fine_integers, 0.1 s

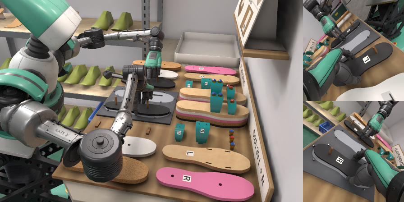R 449 42 35, -1 0 -100, 29 96 -1, 61, tips 15 9 124, 24 84 126, 6 86 125, -10 43 55, -22 42 51. L 507 278 33, 0 0 -100, 28 96 0, 67, tips 15 -7 125, 23 -88 126, 6 -91 126, -9 -40 60, -21 -39 54. Base. Camera 434 -835 581, 6 86 -51, 100 -7 0
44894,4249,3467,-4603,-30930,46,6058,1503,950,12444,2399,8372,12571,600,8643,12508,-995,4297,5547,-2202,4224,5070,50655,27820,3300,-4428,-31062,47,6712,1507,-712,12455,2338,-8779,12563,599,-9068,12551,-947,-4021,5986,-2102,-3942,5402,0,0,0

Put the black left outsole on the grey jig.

44875,4214,3306,-4596,-30889,159,4552,1493,1957,12374,2444,7937,12555,603,8147,12437,-1009,4286,5554,-2151,4180,5110,50673,27827,3292,-4423,-31058,50,5004,1604,-1802,12455,2331,-8220,12565,605,-8284,12450,-948,-4120,5738,-2098,-4032,5240,7,0,0
